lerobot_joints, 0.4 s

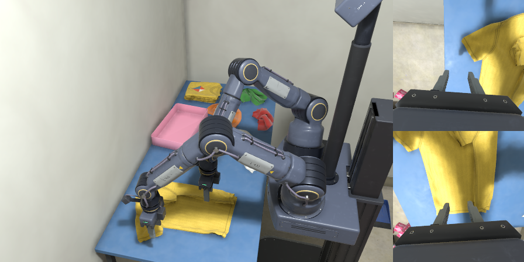R joints -35 65 6 90 -32 43 65, 404 107 123, 0 0 -100, 0 -100 0, 43. L joints 4 53 -17 78 -8 46 -8, 550 317 122, -1 -1 -100, 0 -100 1, 46. Torso joints 592. Base. Camera 163 1032 1159, 23 -76 -60, -96 -27 -3
{"right_j1.pos": -34.5, "right_j2.pos": 65.0, "right_j3.pos": 6.3, "right_j4.pos": 89.9, "right_j5.pos": -32.5, "right_j6.pos": 42.6, "right_j7.pos": 65.3, "right_grip.pos": 40, "left_j1.pos": 4.0, "left_j2.pos": 53.1, "left_j3.pos": -16.5, "left_j4.pos": 78.4, "left_j5.pos": -8.5, "left_j6.pos": 45.6, "left_j7.pos": -7.8, "left_grip.pos": 42, "t1.pos": 591.6, "forward.pos": 0.0, "left.pos": 0.0, "turn_left.pos": 0.0}

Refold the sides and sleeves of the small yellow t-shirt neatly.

{"right_j1.pos": -42.3, "right_j2.pos": 67.8, "right_j3.pos": 6.2, "right_j4.pos": 90.9, "right_j5.pos": -31.0, "right_j6.pos": 40.4, "right_j7.pos": 72.5, "right_grip.pos": 40, "left_j1.pos": 5.8, "left_j2.pos": 62.2, "left_j3.pos": -15.2, "left_j4.pos": 62.2, "left_j5.pos": -7.4, "left_j6.pos": 52.2, "left_j7.pos": -8.1, "left_grip.pos": 42, "t1.pos": 591.5, "forward.pos": 0.0, "left.pos": 0.1, "turn_left.pos": 0.0}
